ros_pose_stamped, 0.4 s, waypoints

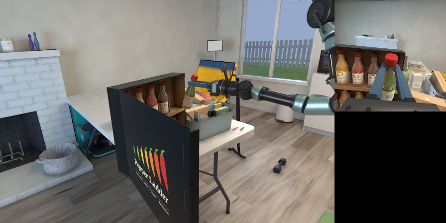R 483 194 1086, 98 20 3, 20 -98 0, 23. Camera -167 862 1271, 74 -58 -33, -63 -78 -5
pose: {position: {x: 0.4833, y: 0.1938, z: 1.0863}, orientation: {x: -0.691, y: -0.073, z: -0.715, w: 0.073}}
gripper: {position: 0.0231}

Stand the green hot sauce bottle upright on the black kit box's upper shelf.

pose: {position: {x: 0.5483, y: 0.2068, z: 1.0791}, orientation: {x: -0.673, y: -0.069, z: -0.733, w: 0.075}}
gripper: {position: 0.0000}
